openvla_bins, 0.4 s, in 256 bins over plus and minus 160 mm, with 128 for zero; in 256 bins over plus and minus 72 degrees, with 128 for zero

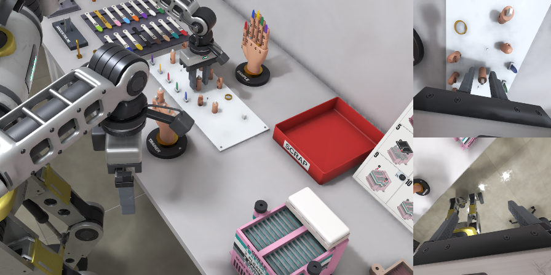R -123 61 766, -6 69 72, 10 72 -68, 110. L -23 -164 1436, -5 69 72, -84 35 -41, 32. Base. Camera 1758, 6 -69 -72

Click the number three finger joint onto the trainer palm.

128 128 128 128 128 128 255 127 132 132 128 128 128 74 128 128 128
